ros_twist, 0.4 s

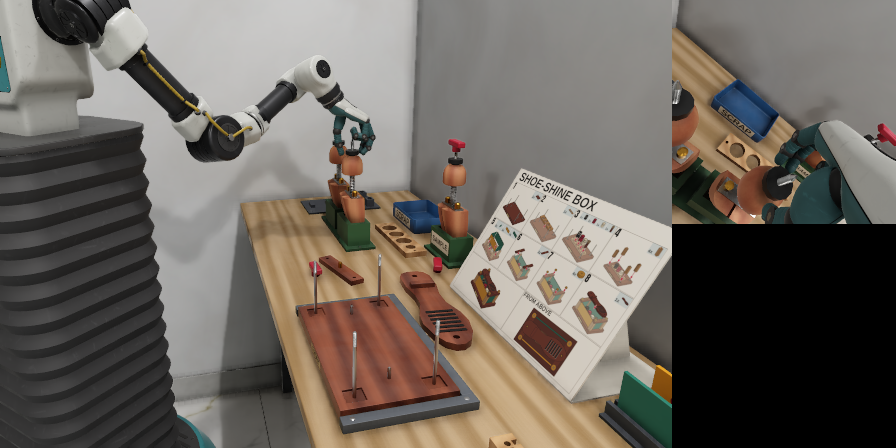R 572 -387 256, -1 0 -100, 77 -64 0, 42, tips 15 18 125, 24 75 126, 6 75 126, -10 40 66, -21 39 59. Base. Camera -636 -1089 536, 80 50 -33, 53 -85 -1

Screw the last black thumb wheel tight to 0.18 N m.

twist: {linear: {x: 0.001, y: 0.001, z: 0.002}, angular: {x: 0.00, y: -0.01, z: 2.00}}
gripper: {position: 0.042}
thumb: {thumb_x: 0.000, thumb_y: 0.000, thumb_z: 0.000}
index: {index_x: 0.000, index_y: 0.000, index_z: 0.000}
middle: {middle_x: 0.000, middle_y: 0.000, middle_z: 0.000}
ring: {ring_x: 0.000, ring_y: 0.000, ring_z: 0.000}
little: {little_x: 0.000, little_y: 0.000, little_z: 0.000}
cmd_vel: {linear: {x: 0.000, y: 0.000}, angular: {z: 0.000}}
